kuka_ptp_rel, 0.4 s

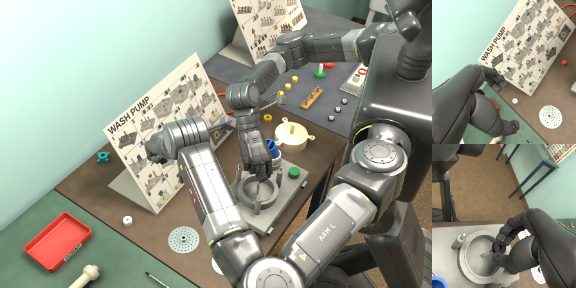R joints 61 21 -79 106 94 -72 -49, 269 46 958, -4 -1 -100, -61 79 2, 19, tips 16 28 125, 24 62 125, 6 62 125, -10 43 56, -22 42 51. L joints 82 71 -68 117 90 -67 7, 423 252 1142, 0 0 -100, -77 64 -1, 62, tips 15 -8 124, 24 -85 125, 6 -86 125, -10 -40 66, -21 -39 59. Torso joints 389. Base. Camera 100 855 1927, 24 -65 -72, -94 -35 1

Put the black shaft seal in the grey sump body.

R: PTP_REL {A1 -0.81, A2 -0.05, A3 -0.51, A4 -0.66, A5 -0.67, A6 0.53, A7 -0.83}
R: GRIP(4.1)
L: GRIP(62.8)
